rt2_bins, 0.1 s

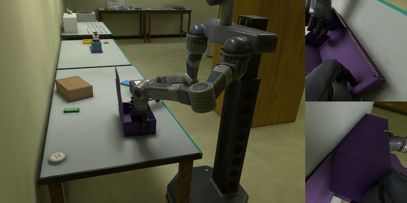R 500 -99 50, 91 -1 -41, 1 100 1, 0, tips 18 37 107, 19 50 108, 7 45 63, -10 43 56, -22 42 51. L 460 118 25, 1 29 -96, 0 96 29, 1, tips 16 -31 123, 18 -49 119, 6 -45 63, -10 -43 56, -22 -41 51. Base. Camera 677 1198 677, -22 -89 -41, -97 23 2

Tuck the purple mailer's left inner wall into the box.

0 128 128 128 128 128 128 255 128 128 128 128 128 128 128 128 128 128 128 128 128 128 128 128 128 130 128 128 128 255 128 136 130 128 124 130 128 128 128 128 128 128 128 128 128 128 128 128
